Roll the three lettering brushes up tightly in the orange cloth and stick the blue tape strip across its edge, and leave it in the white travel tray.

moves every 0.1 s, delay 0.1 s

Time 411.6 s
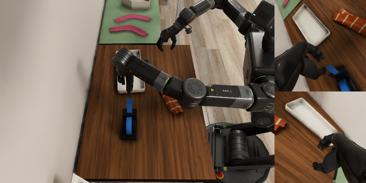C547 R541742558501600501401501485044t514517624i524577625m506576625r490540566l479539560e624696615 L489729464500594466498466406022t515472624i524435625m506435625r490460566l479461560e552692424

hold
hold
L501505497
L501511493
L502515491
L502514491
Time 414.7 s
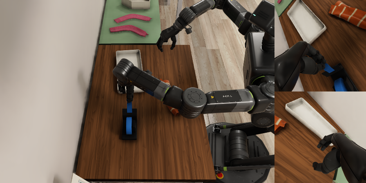C547 R541742558501600501401501485044t514517624i524577625m506576625r490540566l479539560e624696615 L489738460499594466498466406000t515461625i524451625m507451627r490460564l479461557e552697417

Lr500500497
L501498499502500501500l500500498
L501497496508500501500r500500497l500500498
L500496492515500500500l500500498
L500495489519500499500r500500497l500499498
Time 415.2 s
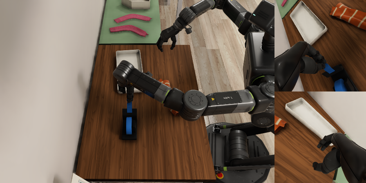C547 R541742558501600500401501485044t514517624i524577625m506576625r490540566l479539560e624696615 L489738459499597476498476403000t515460625i524451625m507451627r490460560l479460554e553698412

L500496490520500499500r500499497l500499498
L500496491520500500500l500499498
L501497491520500500500
L501497490519500500500r499499499l500499499
L500497491518500500500
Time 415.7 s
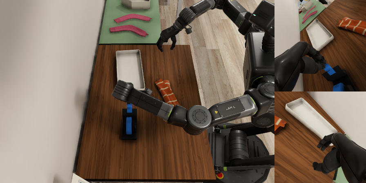C547 R541742558501600501401501485044t514517624i524577625m506576625r490540566l479539560e624696615 L489736455499599513498513401000t515460625i524452625m507451627r490459557l478459551e556707401

L500496492515500499500r499499499
L501496492513500499500r500498499
L501496493511500500500
L501496493510499500500
L501495494509500500500
